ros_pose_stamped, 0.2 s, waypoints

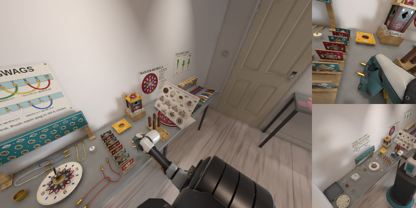R 478 -281 21, 14 38 -91, 94 -35 0, 11, tips 17 28 106, 17 66 108, 6 43 75, -10 40 66, -21 39 59. Base. Head -45 35. Camera 56 -66 717, 58 -58 -58, -71 -71 0
pose: {position: {x: 0.4785, y: -0.2814, z: 0.0207}, orientation: {x: -0.804, y: -0.557, z: -0.170, w: 0.120}}
gripper: {position: 0.0113}
thumb: {thumb_x: 0.0171, thumb_y: 0.0284, thumb_z: 0.1062}
index: {index_x: 0.0174, index_y: 0.0660, index_z: 0.1076}
middle: {middle_x: 0.0064, middle_y: 0.0433, middle_z: 0.0745}
ring: {ring_x: -0.0100, ring_y: 0.0400, ring_z: 0.0661}
little: {little_x: -0.0213, little_y: 0.0391, little_z: 0.0594}
base: {forward: 0.0000, left: 0.0000, turn_left: 0.000}
head: {pan: -0.784, tilt: 0.610}

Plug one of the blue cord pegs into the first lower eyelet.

pose: {position: {x: 0.4829, y: -0.2808, z: 0.0082}, orientation: {x: -0.797, y: -0.567, z: -0.169, w: 0.122}}
gripper: {position: 0.0117}
thumb: {thumb_x: 0.0170, thumb_y: 0.0281, thumb_z: 0.1068}
index: {index_x: 0.0172, index_y: 0.0662, index_z: 0.1080}
middle: {middle_x: 0.0064, middle_y: 0.0434, middle_z: 0.0746}
ring: {ring_x: -0.0101, ring_y: 0.0401, ring_z: 0.0654}
little: {little_x: -0.0211, little_y: 0.0391, little_z: 0.0593}
base: {forward: 0.0000, left: 0.0002, turn_left: 0.000}
